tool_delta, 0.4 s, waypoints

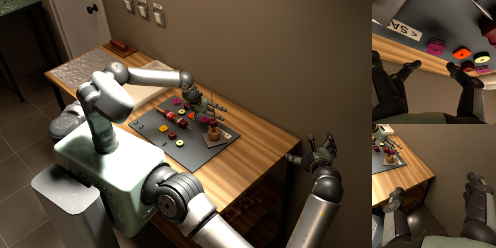R 331 932 881, 8 42 91, 94 -33 6, 126, tips 0 -75 145, 23 74 147, 0 74 147, -23 74 147. L -21 1175 1402, 21 86 46, -93 3 38, 53, tips 0 36 145, 23 -102 129, 0 -34 147, -23 -102 129. Base. Camera 1249, -6 66 75, 100 9 0

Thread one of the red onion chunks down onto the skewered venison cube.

R500500500500500500500 L520500532496500494501t500500500i500500501m500501500r500500501 B500500500
